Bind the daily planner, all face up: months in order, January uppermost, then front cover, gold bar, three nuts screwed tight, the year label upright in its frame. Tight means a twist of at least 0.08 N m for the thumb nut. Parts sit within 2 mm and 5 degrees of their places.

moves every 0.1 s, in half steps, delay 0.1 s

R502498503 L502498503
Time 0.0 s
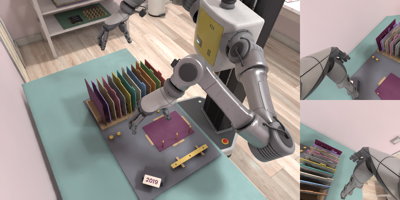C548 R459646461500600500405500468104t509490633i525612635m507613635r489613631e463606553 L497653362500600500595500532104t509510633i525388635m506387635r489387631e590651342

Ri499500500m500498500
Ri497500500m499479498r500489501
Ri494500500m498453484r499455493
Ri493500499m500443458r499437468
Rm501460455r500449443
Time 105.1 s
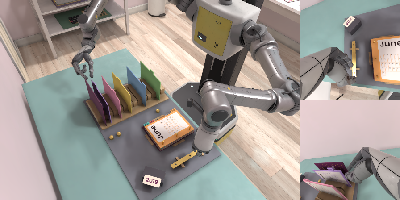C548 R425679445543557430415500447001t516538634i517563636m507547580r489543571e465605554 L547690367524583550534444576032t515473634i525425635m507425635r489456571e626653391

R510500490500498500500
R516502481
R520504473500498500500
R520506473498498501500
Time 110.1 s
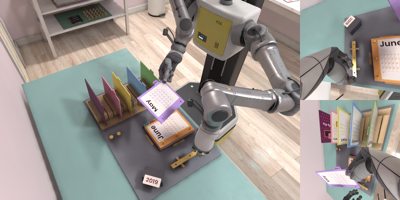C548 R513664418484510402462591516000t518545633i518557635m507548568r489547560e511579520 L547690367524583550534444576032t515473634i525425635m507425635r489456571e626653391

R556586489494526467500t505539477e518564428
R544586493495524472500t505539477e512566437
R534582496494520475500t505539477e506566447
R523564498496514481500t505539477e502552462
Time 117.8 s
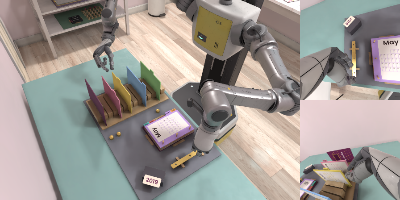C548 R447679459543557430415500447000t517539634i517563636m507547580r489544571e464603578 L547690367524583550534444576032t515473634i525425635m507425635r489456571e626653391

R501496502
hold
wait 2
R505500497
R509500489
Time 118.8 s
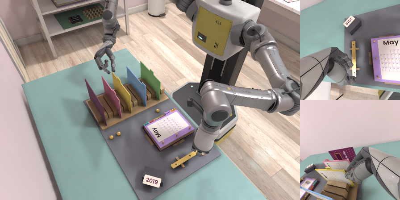C548 R450679455544557431416501446000t517539634i517563636m507547580r489544571e464604574 L547690367524583550534444576032t515473634i525425635m507425635r489456571e626653391

R512504486500500500500
R507500493e496510488
hold
hold
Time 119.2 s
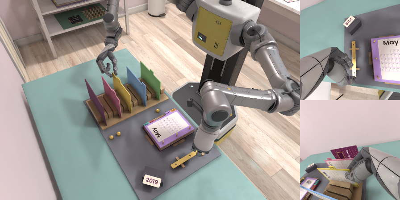C548 R452681451544558431416500446000t517539634i517563636m507547580r489544571e463606571 L547690367524583550534444576032t515473634i525425635m507425635r489456571e626653391

hold
hold
Rt500501500i500498500
R501500502t501504500i501495500
Ri501494500
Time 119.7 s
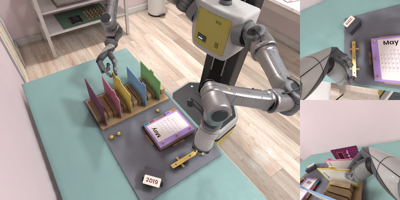C548 R452680451544557431416500446000t517539634i517562636m507547580r489544571e463606571 L547690367524583550534444576032t515473634i525425635m507425635r489456571e626653391

Rt501504500i501494499
Rt500501500i500497499
Rt502516494i503483493m500500499r500500499
R501496502t504533483i506468482m500500496r500500497
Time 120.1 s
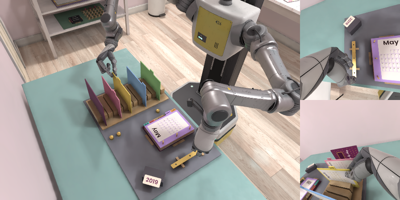C548 R452681451544557431416500446000t517541635i518558636m507547580r489544571e463606571 L547690367524583550534444576032t515473634i525425635m507425635r489456571e626653391

R501488502t506543474i509458471
R502474503t506541475m500500497r500500497
R502448503t506541475m500500497r500500497
R502422503t506541475m500500497r500500497
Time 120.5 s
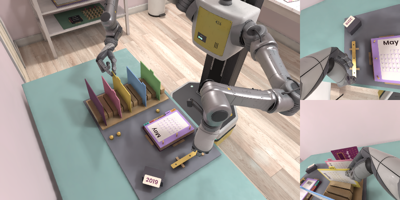C548 R452678451544557431416500446000t518544633i518556635m507547576r489544568e464604571 L547690367524583550534444576032t515473634i525425635m507425635r489456571e626653391

R501392502t506540475m500500497r500500497
R501374502t506540475m500500497r500501497
R507374500500502497500t505540476m500500497r500501497
R515388497499508491500t505539476i510457470m500500497r500501497
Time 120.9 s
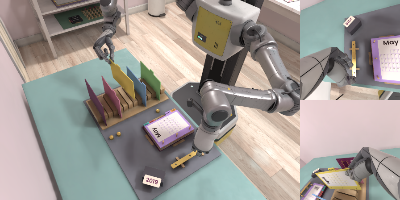C548 R452658451544557431416500446000t518545633i518557635m507547572r489544564e477585568 L547690367524583550534444576032t515473634i525425635m507425635r489456571e626653391

R531424488497516482500t505539476m500500497r500501498
R548460481495524472500t505539476m500501498
R560486474494530465500t505539476m500501498r500502499
R565496474492532461500t505539476
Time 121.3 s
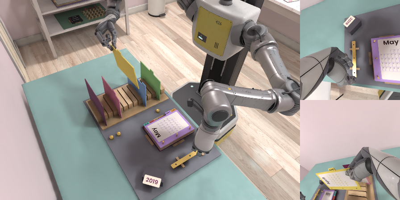C548 R458641448543550425411510456000t518545633i518557635m507548569r489545561e493571564 L547690367524583550534444576032t515473634i525425635m507425635r489456571e626653391

R569500473492532461500t505539476
R570502474494532460500t505539476e498504484
R575508471494532460500t505539476e483514480
R580516470492532461500t505539477e476524470
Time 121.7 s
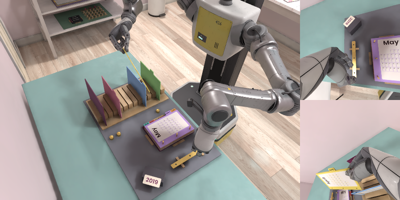C548 R472640441535534413409534477000t518545633i518557635m507549568r489547560e495570562 L547690367524583550534444576032t515473634i525425635m507425635r489456571e626653391

R581520469492534461500t505539477e483524456
R584522467491534460500t505538477e497518438
R585522464491532460500t505538477e509514427
R583526465492532461500t505538477e520514422
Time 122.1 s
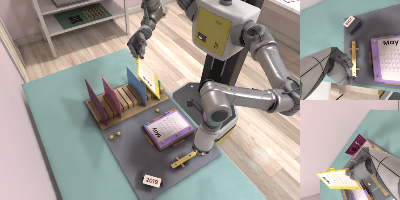C548 R489644433520521404419559496000t518545633i518557635m507549568r489547560e493573554 L547690367524583550534444576032t515473634i525425635m507425635r489456571e626653391

R582536466492532461500t505539477e526520415
R580550467491534460500t505538477e525528408
R576564468493534459500t504538477i510456470e526538403
R574572469494532460500t504538477e528546401
